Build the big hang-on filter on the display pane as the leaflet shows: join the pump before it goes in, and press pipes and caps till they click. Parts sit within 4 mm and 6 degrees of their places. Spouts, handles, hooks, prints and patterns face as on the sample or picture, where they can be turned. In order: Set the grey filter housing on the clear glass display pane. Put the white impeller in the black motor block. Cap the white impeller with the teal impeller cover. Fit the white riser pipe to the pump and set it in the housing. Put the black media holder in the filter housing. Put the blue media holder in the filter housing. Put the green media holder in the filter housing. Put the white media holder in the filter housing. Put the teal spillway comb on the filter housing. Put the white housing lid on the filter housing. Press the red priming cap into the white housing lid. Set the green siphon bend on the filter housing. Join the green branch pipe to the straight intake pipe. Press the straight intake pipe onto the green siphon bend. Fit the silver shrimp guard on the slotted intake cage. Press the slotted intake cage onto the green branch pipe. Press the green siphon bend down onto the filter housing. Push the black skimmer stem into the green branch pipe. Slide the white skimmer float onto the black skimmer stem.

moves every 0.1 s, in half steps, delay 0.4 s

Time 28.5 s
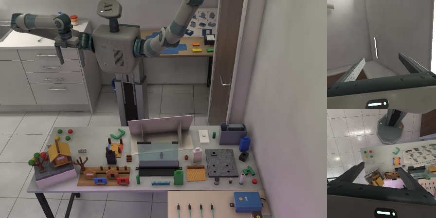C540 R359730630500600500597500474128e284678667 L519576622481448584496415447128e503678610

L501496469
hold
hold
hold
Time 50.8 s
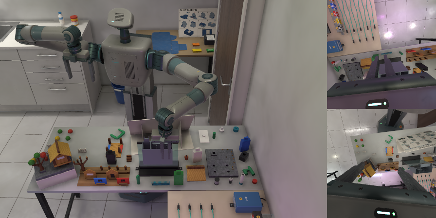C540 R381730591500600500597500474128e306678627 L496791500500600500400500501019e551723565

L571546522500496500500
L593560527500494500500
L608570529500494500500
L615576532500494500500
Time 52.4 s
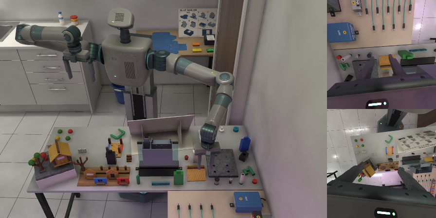C540 R381730590500600500597500474128e305679627 L554830514500600500400500492054e579739592

L617576531
L604570528498496499500
L586564524498496499500
L560552518
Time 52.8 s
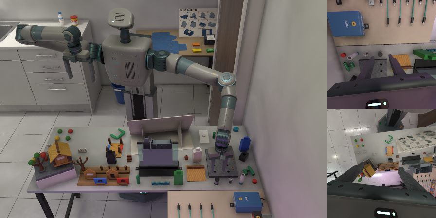C540 R381730590500600500597500474128e305679627 L571842518500600501401500489054e582742596

L538542513
L518528508
L507518504
hold
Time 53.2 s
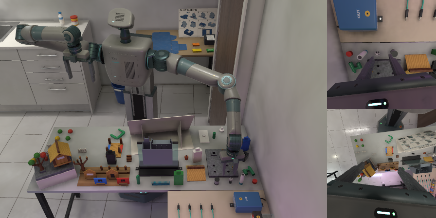C540 R381730590500600500597500474128e305679627 L587853522500600500401500487054e583746598

hold
hold
hold
hold
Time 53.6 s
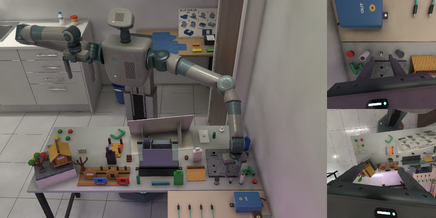C540 R381730590500600500597500474128e305679627 L590858523500600500401500486054e582748597

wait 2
L500498500500504500500
L499502496500508502500
L499510494500514502500e484504477
L499522494500516500500e481510474
L499532494
L500536498500508500500
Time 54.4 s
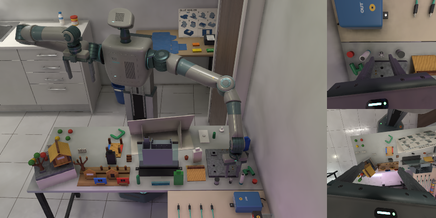C540 R381730591500600500597500474128e305679627 L591859523500600500401500488054e582749597

L498532500
L499522502
L499510502
hold
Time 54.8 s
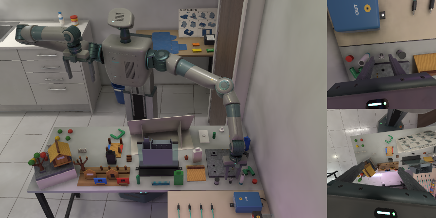C540 R381730590500600500597500474128e305678627 L591863522500600500400500494054e580750594

hold
hold
L499498502500500500460
L499498502500500500460
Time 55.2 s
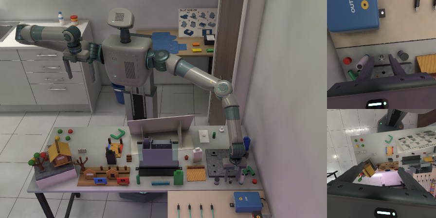C540 R381730590500600500597500474128e305678627 L591867522500600501400500496054e578752592

L499498502500500500460
L499496502500500500490
L499492502500500500490
L499484502500500500490
L499470502
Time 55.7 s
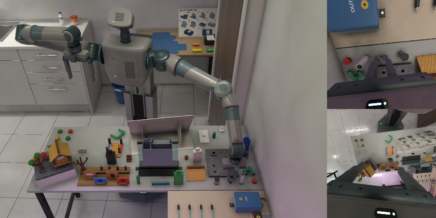C540 R381730590500600500597500474128e305678627 L591867522499600501400500496024e578753592

L499456506498502499500
L505444513500508498500
L510438522500516500500
L519440535500526500500
L525446545500536500500
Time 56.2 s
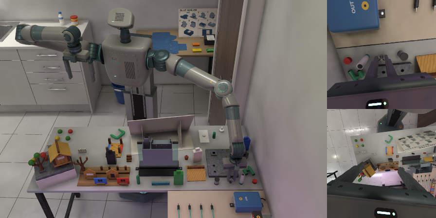C540 R381730590500600500597500474128e305678627 L591865522499600501400499496024e579751593

L532456556500542500500
L534462562500546502500
L536472565500548502500
L537480567500550500500
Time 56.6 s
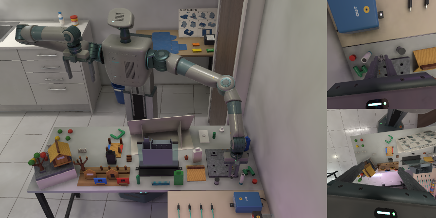C540 R381730591500600500597500474128e305678627 L592857524500600500400500503024e583747598

L539488569500550500500
L539492569500550500500
L540494571500550500500
L540496571500548500500
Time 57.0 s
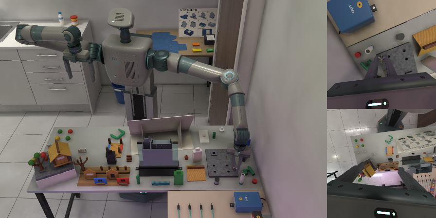C540 R381730591500600500597500474128e305679627 L599850534500600500405500531024e590743611

L540496571500548500500
L540496571502548500500
L540496571502550500500
L540496571500550500500e510496549
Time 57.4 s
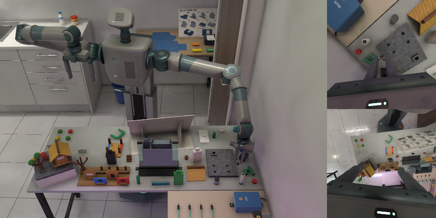C540 R381730590500600500597500474128e305679627 L604850544500600500415500553024e592742618

L539498569500548500500e508496550
L539502567500548500500e507498546
L533506560500542500500
L529514551500534500500
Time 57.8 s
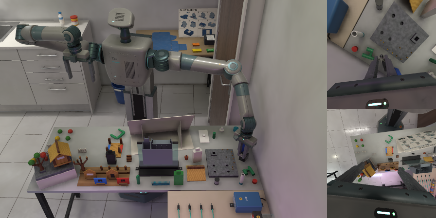C540 R381730591500600500597500474128e305679627 L611850555500600500433500574024e595739627

L519518537500524500500
L512522524500516500500
L505520511
L501514506
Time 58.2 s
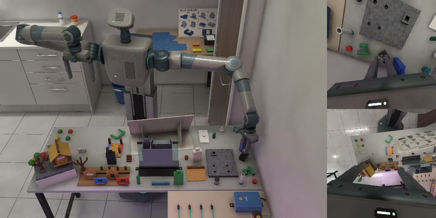C540 R381730591500600500597500474128e305679627 L617850565500600500454500589024e597738635

L500508502
L499502502
hold
hold
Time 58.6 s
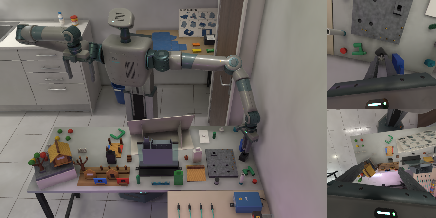C540 R381730590500600500597500474128e305679627 L620854570500600500465499594024e597738636

hold
hold
hold
hold
hold
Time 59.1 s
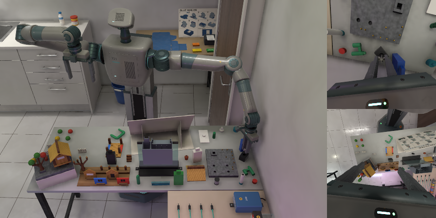C540 R381730590500600500597500474128e305679627 L620855570500600500465500594024e597739636

L496498501
L496502501
L496506501
L497508503
L499512502
L499514502
L499514502
L499512502
L499508502
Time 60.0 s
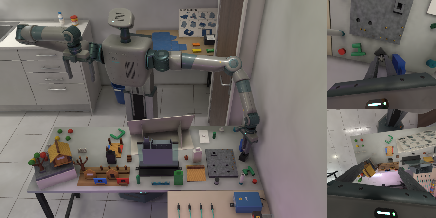C540 R381730590500600500597500474128e305679627 L620856570500600500465500594024e597739635

hold
hold
hold
L499500502
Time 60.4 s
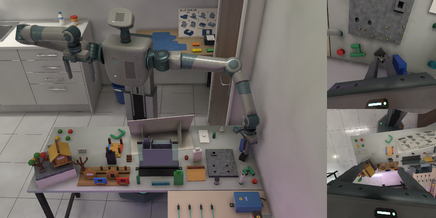C540 R381730590500600500597500474128e305679627 L620859569500600500465500594024e596739633

L499504502
L499510502
L499514502
L499514502
L499512502
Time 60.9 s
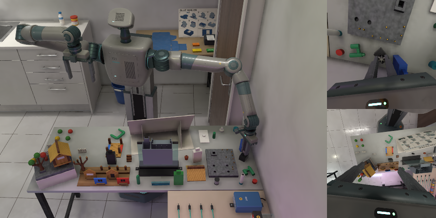C540 R381730591500600500597500474128e305679627 L620860570500600500465500594024e596740632

L499506502
hold
hold
hold
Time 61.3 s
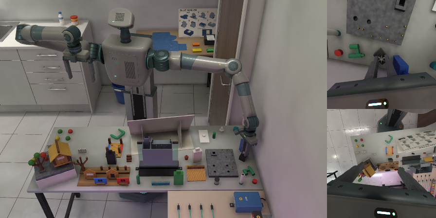C540 R381730590500600500597500474128e305679627 L620862569500600500465500594024e596740631

hold
L498498500
hold
hold
L498498500500500500516
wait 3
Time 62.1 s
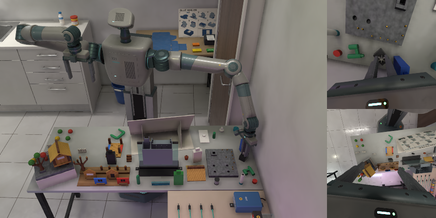C540 R381730591500600500597500474128e305679627 L620863569500600500465500594024e596740630

L499492502
L500482502
L500464502
L499444502
L499424502
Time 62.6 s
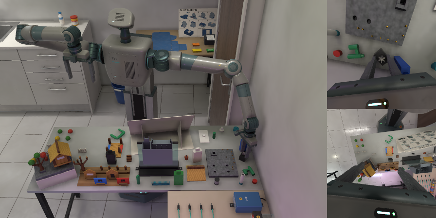C540 R381730590500600500597500474128e305679627 L620863569500600501465499594040e596740630

L498406500e508486550
L496402493e508490543
L492408477e503496522
L484428452e499502486
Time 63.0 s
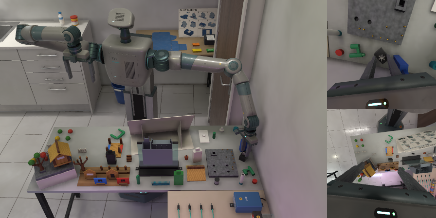C540 R381730590500600500597500474128e305679627 L620859569500600501465499594040e596739632

L478450427e492508450
L473470408
L472484400
L472492412
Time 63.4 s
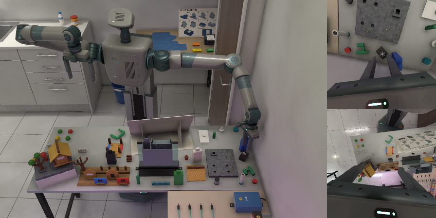C540 R381730591500600500597500474128e305679627 L619845568500600500465500594040e597737640

L478496433
L486496458
hold
hold
